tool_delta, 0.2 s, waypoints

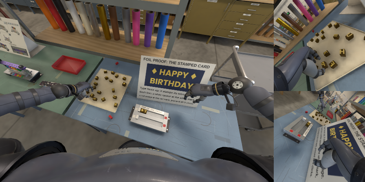R 311 543 272, -5 100 1, -93 -5 37, 21, tips 15 22 125, 15 72 126, 7 43 74, -10 40 66, -21 39 59. L -327 626 366, 2 100 5, -37 5 -93, 21, tips 15 -21 124, 15 -72 126, 7 -44 74, -10 -40 66, -21 -39 59. Base. Camera 676, 0 85 52, 100 0 0

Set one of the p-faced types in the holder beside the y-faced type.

R500500500500500500501t500500500i500500500m500500500r500500500l500500500 L501500517500500500499t500500500i500500500m500500500r500500500l500500500
